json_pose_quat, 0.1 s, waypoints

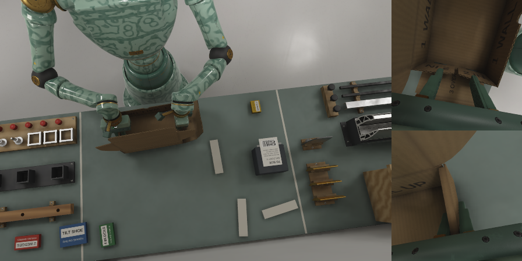R 480 -118 22, 46 1 -89, 1 -100 0, 9. L 450 131 83, 1 -15 -99, -100 -1 -1, 53. Base. Camera 777 156 1160, -24 4 -97, 16 99 0
{"right": {"position": [0.480, -0.118, 0.022], "rotation": [0.004, -0.971, -0.006, -0.238], "gripper": 0.009}, "left": {"position": [0.450, 0.131, 0.083], "rotation": [0.048, 0.709, -0.701, 0.055], "gripper": 0.053}, "base": [0.000, 0.000, 0.000]}

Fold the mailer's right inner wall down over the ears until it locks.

{"right": {"position": [0.482, -0.120, 0.008], "rotation": [0.008, -0.970, -0.007, -0.243], "gripper": 0.019}, "left": {"position": [0.452, 0.131, 0.074], "rotation": [0.049, 0.715, -0.696, 0.049], "gripper": 0.054}}
